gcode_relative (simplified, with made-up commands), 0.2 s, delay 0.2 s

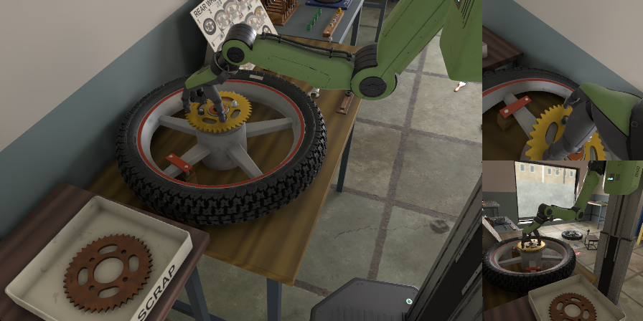R 577 -217 175, 0 3 -100, 97 -23 0, 60, tips 19 -6 124, 15 94 125, 6 43 74, -10 40 66. Base. Camera 288 535 777, 19 -69 -70, -98 -21 -6

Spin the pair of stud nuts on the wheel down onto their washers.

G91 G1 X0.4 Y-11.8 Z0.0 A-1.5 B0.5 C-0.2 S50.9
M100 (thumb) -2.5 2.0 -0.6
M100 (base) -0.1 0.0 0.0
